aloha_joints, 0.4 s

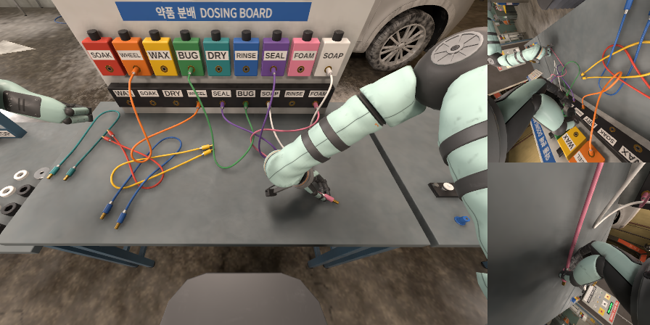R joints 112 34 -126 113 121 -109 135, 379 -228 848, -51 -62 -60, 86 -44 -27, 6, tips 14 35 104, 15 53 93, 4 54 106. L joints 20 75 19 116 127 -88 -68, 474 349 1076, 80 1 -60, 18 95 27, 0, tips 15 -31 91, 15 -48 92, 5 -37 63. Torso joints 215. Base. Head 0 45. Camera 154 2 1327, 58 0 -81, 0 -100 0
[0.348, 1.308, 0.339, 2.022, 2.224, -1.536, -1.184, 0.00, 0.015, -0.031, 0.091, 0.015, -0.048, 0.092, 0.005, -0.037, 0.063, 1.949, 0.599, -2.193, 1.975, 2.109, -1.897, 2.350, 0.07, 0.014, 0.035, 0.104, 0.015, 0.053, 0.093, 0.004, 0.054, 0.106, 0.215, 0.000, 0.000, 0.000, 0.000, 0.785]

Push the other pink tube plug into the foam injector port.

[0.344, 1.308, 0.344, 2.024, 2.226, -1.537, -1.184, 0.00, 0.014, -0.031, 0.091, 0.015, -0.048, 0.092, 0.005, -0.037, 0.063, 2.026, 0.647, -2.175, 1.978, 2.170, -1.929, 2.288, 0.00, 0.018, 0.064, 0.086, 0.016, 0.045, 0.090, 0.005, 0.043, 0.102, 0.215, 0.000, 0.000, 0.000, 0.000, 0.785]
